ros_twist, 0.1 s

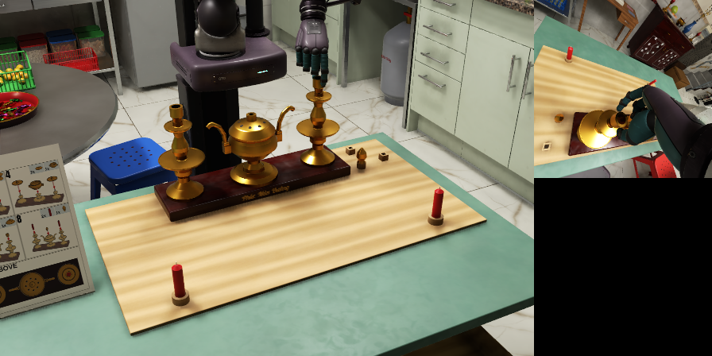R 414 132 260, 0 0 -100, 90 -44 0, 17, tips 6 24 124, 25 68 125, 6 45 69, -10 42 62, -21 40 56. Base. Camera 1680 -517 809, -80 32 -50, 39 92 -3

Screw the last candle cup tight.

twist: {linear: {x: 0.000, y: 0.000, z: 0.000}, angular: {x: 0.00, y: 0.00, z: 0.00}}
gripper: {position: 0.005}
thumb: {thumb_x: 0.020, thumb_y: 0.028, thumb_z: 0.001}
index: {index_x: -0.014, index_y: -0.029, index_z: -0.004}
middle: {middle_x: 0.000, middle_y: 0.000, middle_z: 0.000}
ring: {ring_x: 0.000, ring_y: 0.000, ring_z: 0.000}
little: {little_x: 0.000, little_y: 0.000, little_z: 0.000}
cmd_vel: {linear: {x: 0.000, y: 0.000}, angular: {z: 0.00}}
